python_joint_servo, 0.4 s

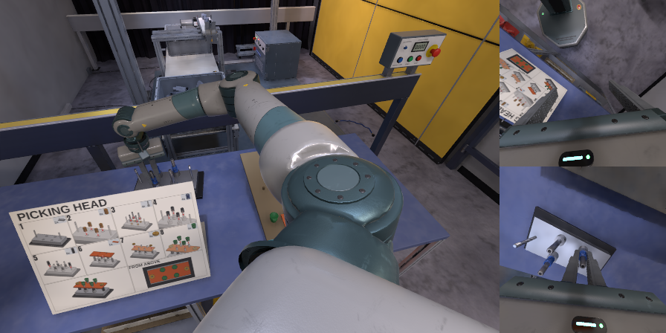R joints 77 51 -93 81 -101 74 -110, 671 -418 87, 5 -4 -100, 61 80 0, 18. L joints 85 35 -63 120 -81 113 -94, 499 155 366, 0 0 -100, 0 100 0, 128. Torso joints 813. Base. Head -62 45. Camera 95 -74 721, 33 -63 -70, -89 -46 0
right.servo_j([1.339, 0.883, -1.629, 1.418, -1.754, 1.288, -1.918])
right.gripper.move(0.018)
left.servo_j([1.482, 0.607, -1.094, 2.092, -1.419, 1.976, -1.644])
left.gripper.move(0.128)
torso.move(0.813)
base.move(0.000, 0.000, 0.000)
head.move(-1.089, 0.778)

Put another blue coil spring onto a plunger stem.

right.servo_j([1.333, 0.881, -1.629, 1.413, -1.756, 1.281, -1.921])
right.gripper.move(0.035)
